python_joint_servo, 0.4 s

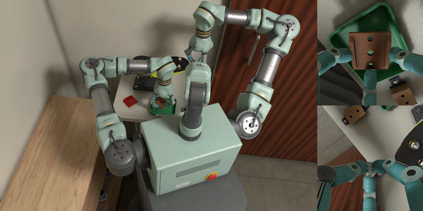R joints 132 43 -104 113 -94 113 -150, 395 -200 246, 0 0 -100, 100 0 0, 10, tips 0 -13 145, 11 5 145, -12 6 145. L joints 97 8 -94 112 -116 102 47, 370 -43 55, 0 -1 -100, 91 -42 0, 39, tips 0 36 146, 28 -18 146, -11 -6 140. Torso joints 245. Base. Camera -370 238 1069, 57 -20 -79, -31 -95 1
right.servo_j([2.297, 0.750, -1.818, 1.974, -1.638, 1.972, -2.623])
right.gripper.move(0.010)
right.move_thumb(0.000, -0.013, 0.145)
right.move_index(0.011, 0.005, 0.145)
right.move_middle(-0.012, 0.006, 0.145)
left.servo_j([1.698, 0.136, -1.636, 1.956, -2.025, 1.774, 0.823])
left.gripper.move(0.039)
left.move_thumb(0.000, 0.036, 0.146)
left.move_index(0.028, -0.018, 0.146)
left.move_middle(-0.011, -0.006, 0.140)
torso.move(0.245)
base.move(0.000, 0.000, 0.000)

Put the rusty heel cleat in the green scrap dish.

right.gripper.move(0.000)
right.move_thumb(0.002, 0.008, 0.133)
right.move_index(-0.007, -0.011, 0.130)
right.move_middle(-0.001, -0.004, 0.137)
left.servo_j([1.676, 0.133, -1.658, 1.960, -2.049, 1.760, 0.838])
left.gripper.move(0.024)
left.move_thumb(0.000, 0.019, 0.141)
left.move_index(0.015, 0.003, 0.138)
